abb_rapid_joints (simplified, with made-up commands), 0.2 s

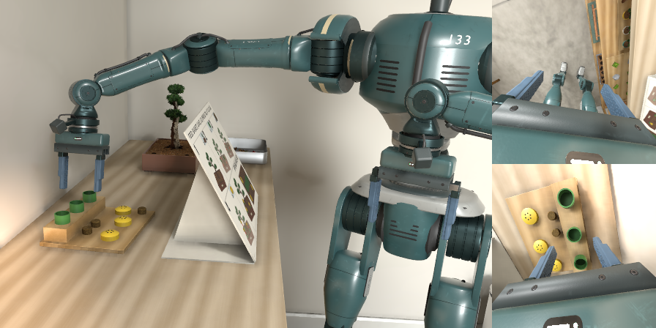R joints 83 75 -107 50 114 -64 -55, 430 -653 955, 17 8 -98, 41 -91 0, 70. L joints 72 27 -80 116 -104 98 -94, 361 58 1019, 0 0 -100, 0 -100 0, 110. Torso joints 497. Base. Camera 1168 193 1317, -84 -47 -26, -50 86 5
T_ROB_R: MoveAbsJ [83.2,74.7,-107.5,50.0,113.9,-64.0,-54.8], v10, fine, tool0;
T_ROB_R: g_MoveTo 70.3;
T_ROB_L: MoveAbsJ [72.1,27.4,-79.9,116.1,-103.6,98.3,-93.7], v10, fine, tool0;
T_ROB_L: g_MoveTo 110.0;
Set_torso [497.5];
Set_base [0.0,0.0,0.0];

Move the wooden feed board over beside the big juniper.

T_ROB_R: MoveAbsJ [81.7,73.5,-107.1,48.2,115.2,-62.9,-55.6], v50, fine, tool0;
